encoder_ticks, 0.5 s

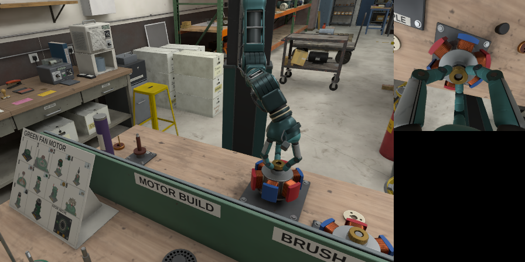R joints -7 18 80 31 -73 128, 514 106 900, -1 -1 -100, -54 -84 1, 32, tips 0 -25 152, 20 11 152, -22 12 152. Torso joints 809. Base. Camera 1219 -12 1383, -87 -17 -47, -17 98 -3
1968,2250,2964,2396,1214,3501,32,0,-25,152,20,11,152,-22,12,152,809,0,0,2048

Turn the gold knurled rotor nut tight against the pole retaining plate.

1959,2236,2984,2367,1249,3562,39,0,-28,152,23,14,153,-24,14,153,809,0,0,2048
